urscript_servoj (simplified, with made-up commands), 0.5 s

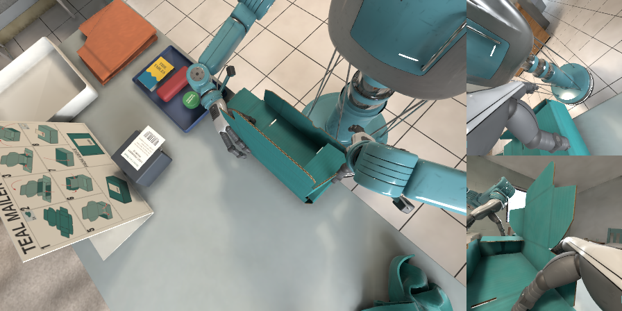R joints 30 25 -22 66 108 -66 -50, 486 -128 830, -23 74 -64, 71 57 41, 96, tips 27 -18 119, 21 97 126, 4 106 125. L joints 61 32 -66 103 89 -92 -106, 387 97 879, 26 -19 -95, 94 26 21, 96, tips 24 1 123, 26 -134 108, 4 -142 112. Torso joints 311. Base. Camera 621 91 1463, -10 -32 -94, -71 69 -15
right: servoj([0.5218, 0.4437, -0.3869, 1.1565, 1.8857, -1.1498, -0.8649])
right: rq_move(0)
right: set_thumb([0.027, -0.018, 0.119])
right: set_index([0.021, 0.097, 0.126])
right: set_middle([0.004, 0.106, 0.125])
left: servoj([1.0634, 0.5662, -1.1575, 1.8008, 1.5474, -1.5978, -1.8522])
left: rq_move(0)
left: set_thumb([0.024, 0.001, 0.123])
left: set_index([0.026, -0.134, 0.108])
left: set_middle([0.004, -0.142, 0.112])
set_torso([0.311])
set_base([0.000, 0.000, 0.0000])

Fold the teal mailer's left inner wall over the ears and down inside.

right: servoj([0.5142, 0.4258, -0.3748, 1.1220, 1.9002, -1.1628, -0.9363])
right: rq_move(18)
right: set_thumb([0.011, -0.016, 0.119])
right: set_index([0.022, 0.093, 0.127])
left: servoj([1.0631, 0.5477, -1.1657, 1.7479, 1.5669, -1.6140, -1.9264])
left: set_thumb([0.021, -0.004, 0.124])
left: set_middle([0.004, -0.135, 0.116])
set_torso([0.310])
